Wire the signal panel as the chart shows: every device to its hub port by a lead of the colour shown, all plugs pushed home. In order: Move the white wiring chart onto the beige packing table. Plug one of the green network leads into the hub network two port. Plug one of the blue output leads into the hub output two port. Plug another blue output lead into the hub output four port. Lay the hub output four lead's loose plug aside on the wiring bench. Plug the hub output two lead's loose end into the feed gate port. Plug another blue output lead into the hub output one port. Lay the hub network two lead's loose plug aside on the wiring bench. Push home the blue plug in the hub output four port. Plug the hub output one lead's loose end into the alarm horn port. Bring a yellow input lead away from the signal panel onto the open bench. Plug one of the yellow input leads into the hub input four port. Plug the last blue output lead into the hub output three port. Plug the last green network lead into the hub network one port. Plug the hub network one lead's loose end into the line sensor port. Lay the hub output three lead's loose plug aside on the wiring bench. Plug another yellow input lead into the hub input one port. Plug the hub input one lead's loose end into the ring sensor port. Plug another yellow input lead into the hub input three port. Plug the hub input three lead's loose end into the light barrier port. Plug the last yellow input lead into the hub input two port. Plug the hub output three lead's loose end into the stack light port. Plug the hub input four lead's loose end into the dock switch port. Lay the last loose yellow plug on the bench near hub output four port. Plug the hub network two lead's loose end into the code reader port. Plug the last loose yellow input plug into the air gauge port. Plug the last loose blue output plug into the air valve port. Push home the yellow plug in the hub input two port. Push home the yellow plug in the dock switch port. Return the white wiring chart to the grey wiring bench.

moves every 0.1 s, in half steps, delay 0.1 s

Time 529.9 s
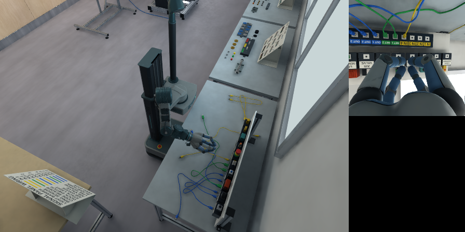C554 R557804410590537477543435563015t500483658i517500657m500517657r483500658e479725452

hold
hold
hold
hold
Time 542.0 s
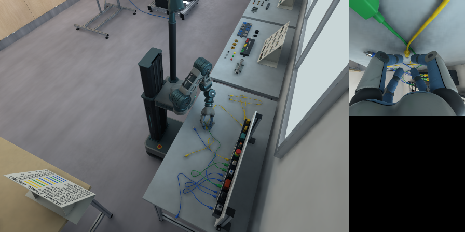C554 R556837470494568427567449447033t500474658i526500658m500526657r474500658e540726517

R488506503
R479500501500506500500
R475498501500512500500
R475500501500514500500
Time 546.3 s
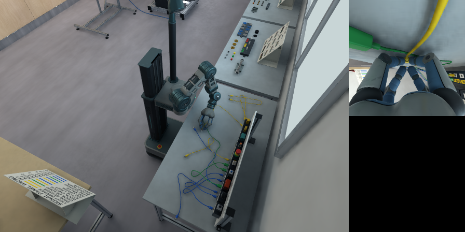C554 R549840472466563430543445429014t500482657i519500657m500515655r486500654e549734517

hold
hold
R500496500
R500488500
R500474496500502500500t500505498i493500497m500501500r500500501
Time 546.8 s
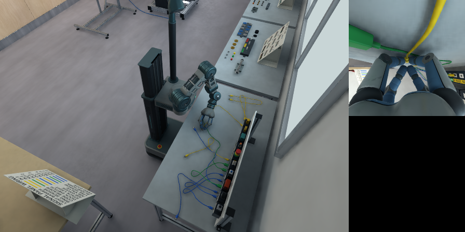C554 R549840472466563430543445429012t500482658i520500657m500513655r488500654e548733516

R498462490499504502500t500504499i495500498m500502501r498500502
R493448477r498500501
R488434461500498500500
R480430441500488500500i494500498r500500499
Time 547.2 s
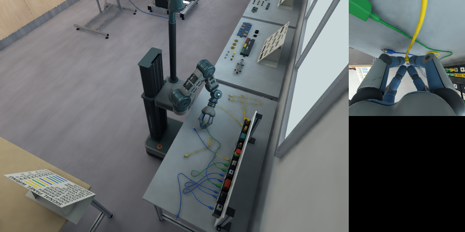C554 R548830469465563431543445428014t500482658i520500658m500514656r487500655e545728513

R474436425497480501500
R470444414496474503500t500505498i493500498m500499500r501500500e422466460
R470448412495470502500i492500497m500498499r502500500e411476463
R467454413496466500500t500506497i491500496e407478466
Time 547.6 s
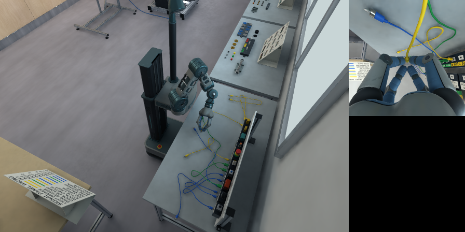C554 R543817452475563426553445435013t500482658i521500658m500514656r487500655e531717503

R473460418496464500500m500497498r503500499e409480471
R479468425493462501500m500499499r501500499e416486481
R481474433493460501500i493500497m500498499r502500499e423492489
R489482439494460499500t500496502i503500502m500504503r494500503e428494492
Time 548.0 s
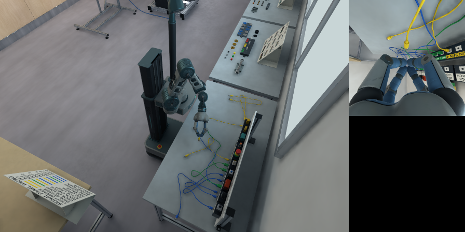C554 R538809435495560420568444453007t500487656i513500655m500513655r489500655e512713497

R497486443495462497500e437494492
R503488444493462497500e445496489
R508492446492460498500m500502501r498500501e454496484
R513496451492460498500e462500482
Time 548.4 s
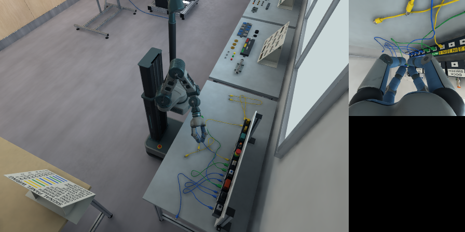C554 R538806422518557420578442476014t500483657i516500657m500516657r483500657e498712494

R519500456491462496500e470502479
R524502460490462493500e473506473
R526506461490462493500e472508466
R529506463491462491500e473512456
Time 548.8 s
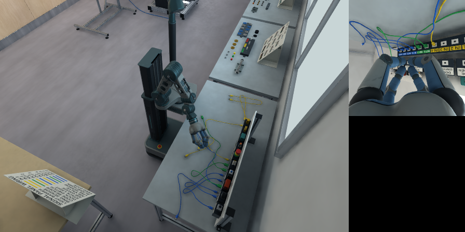C554 R543806413541551424580440502015t500483658i517500657m500517658r483500657e492713490

R531508464491462491500e473520445
R538510463491462491500e475532428
R543512463490462488500e477546420
R550514462493462488500
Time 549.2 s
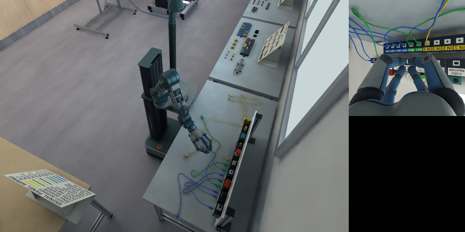C554 R550808405562543434573437527015t500483658i517500657m500517658r483500657e487717478

R554520462493462488500
R560528464495460488500
R561536470495462488500
R561540476495474491500
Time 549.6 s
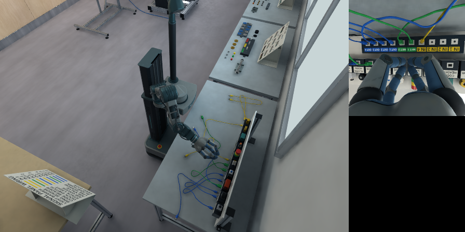C554 R563813398580535451558434548015t500483658i517500657m500517658r483500657e485731461

R554544480498486495500
R543538485
R526530488
R513516495
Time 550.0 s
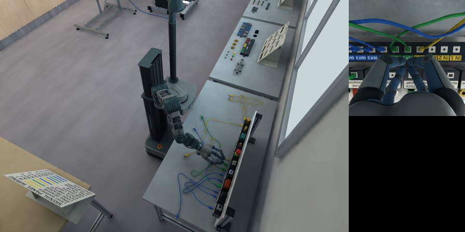C554 R573821394585532459551433554015t500483658i517500657m500517658r483500657e490744449

hold
hold
hold
hold
R484482510502504505500t500494500i506500500m500506500r494500500
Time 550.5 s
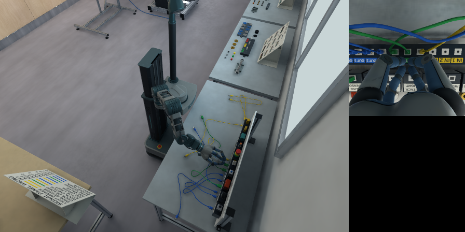C554 R574822394585532459551433554015t500483658i517500657m500517658r483500657e492745448

R466464519505510512500t500491500i509500500m500509500r491500500
R457452530508520515500
R457456537510526516500
R462468537510532516500
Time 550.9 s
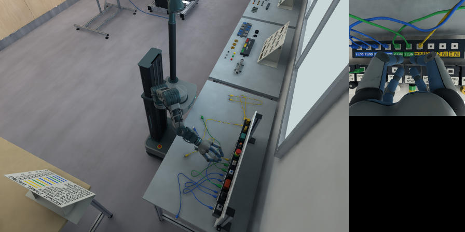C554 R566815398578540452561435545031t500475658i524500657m500525658r476500657e490734456

R468478533509534513500
R473484529508536511500e519450576
R476486526507536508500
R476486526507536508500
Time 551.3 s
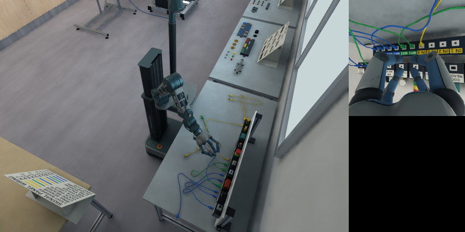C554 R559811405561550438575439524033t500474658i525500657m500526658r474500657e492719473

R479490525507536508500
R476492526507538508500
R474494530508538506500
R474498532509538504500
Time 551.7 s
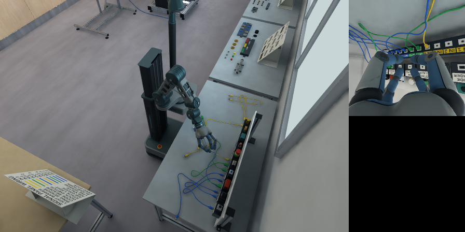C554 R553809410541557428581442500033t500474658i525500657m500526658r474500657e496714483

R475502532509538504500
R475506532509538504500
R477510533509536504500
R477516533510536503500
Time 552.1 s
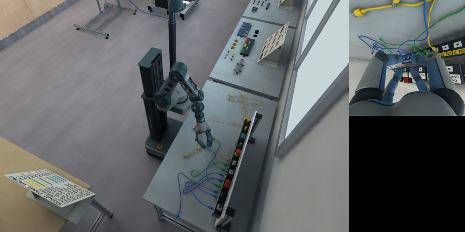C554 R546810417519563425579445475033t500474658i525500657m500526658r474500657e500714489

R480520532512536503500
R480524532512536503500
R482530533511536501500
R483542534509536500500
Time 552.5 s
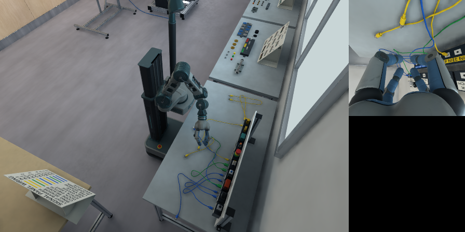C554 R541815424499569427570449451033t500474658i525500657m500526658r474500657e506715491

R489554532509536500500
R496560527507530499500e554536499
R499556520504522500500e547538500
R499534511503512499500
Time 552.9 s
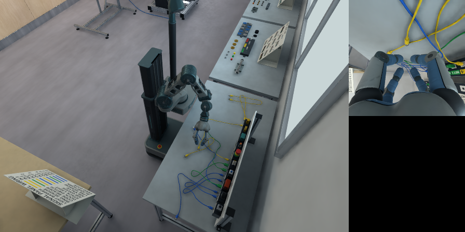C554 R539826431483573433556452433033t500474658i525500657m500526658r474500657e516721491

hold
hold
hold
R500514496489500504500
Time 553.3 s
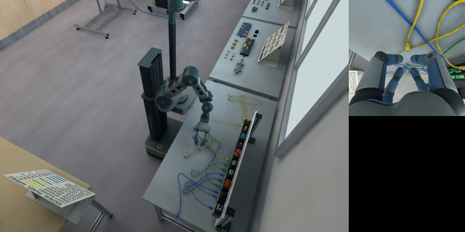C554 R539829431481573434553452431033t500474658i525500657m500526658r474500657e520724491

R500530491479498507500e566540510
R502536492476498508500e578552513
R500534496477498507500e573554520
R498530499485500504500e555540515
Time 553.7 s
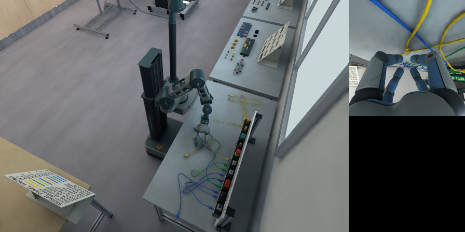C554 R539835430478562425556445438033t500474658i525500657m500526658r474500657e530731493

R500524500e533524505
R501516498
R500510500t500505500i496500500m500495500r505500500
R499506502
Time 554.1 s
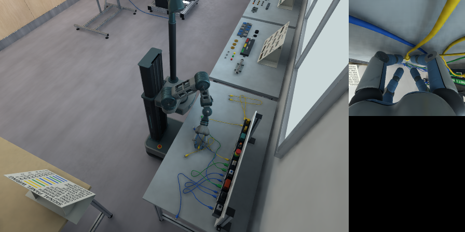C554 R538839429478558422557443441033t500474658i525500657m500526658r474500657e539738494

R501506503t500505500i496500500m500495500r505500500
R501506503t500505500i496500500m500494500r505500500
R501506503t500501499i499500500m500498499r501500499
R501506503t500504498i495500498m500493497r506500497
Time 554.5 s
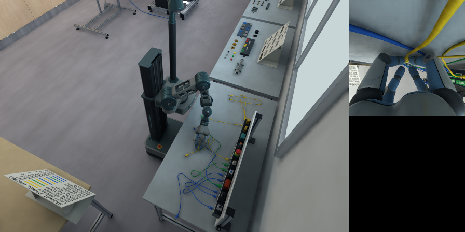C554 R538840430478558422557443441020t500480658i520500657m500519658r481500657e539738495

Rt500506497i492500497m500492496r508500496
hold
Rr504500499
hold
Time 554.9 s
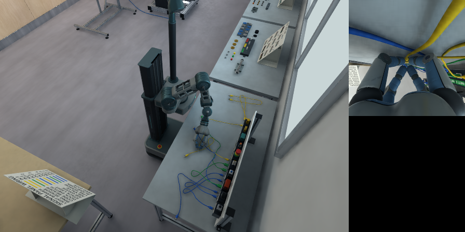C554 R539840430478558422557443441012t500481657i519500657m500512654r488500654e540739495

hold
R500500500
R500496500
R500492500
R500490500t500504499i496500498m500502501r499500501
R500482500t500503499r498500501
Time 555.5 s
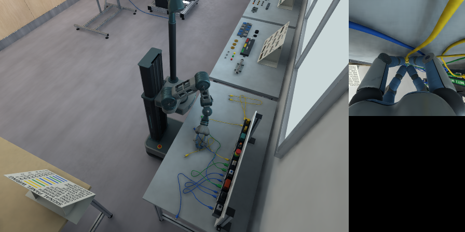C554 R539839430478559422557443441012t500481657i520500657m500512654r488500654e539738495

R501472498
R504456497500498500500
R507444495500494500500
R509436491497486501500
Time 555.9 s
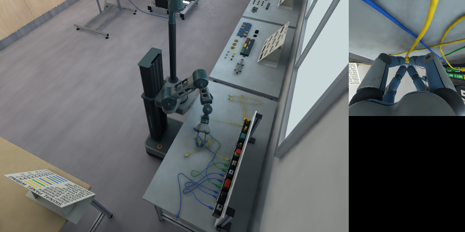C554 R539832430479559422558443441014t500481657i520500657m500514655r486500655e536733495

R510434489496478500500
R511436487496472500500
R508444488495470502500
R506466492497480501500
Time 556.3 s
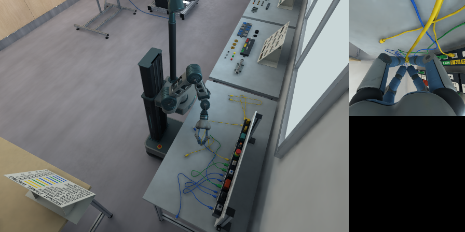C554 R542818427492557418567442453014t500481657i520500657m500514655r486500655e525722494

hold
hold
R500500500497500501500
hold
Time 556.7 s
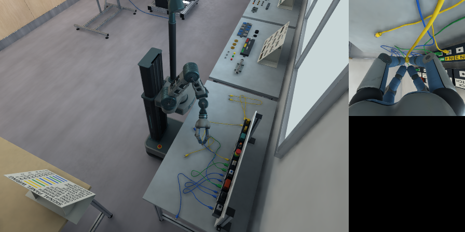C554 R542815426497556417570442458014t500481657i520500657m500514655r486500655e520719494

hold
R505492485500488500500e476500495
R509484469498474499500e455492487
R510478461496468498500e451490483
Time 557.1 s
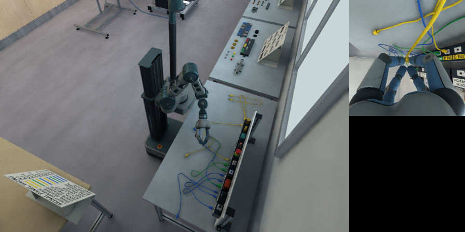C554 R543814424502555417572442463014t500481657i520500657m500514655r486500655e519719494

R515480460494466499500e455492483
R517482461492464498500r501500500e456492481
R516486463493462497500t500504499i494500498m500499500e453492477
R517488466493464497500t500505498i493500497m500498499r502500499e453492477
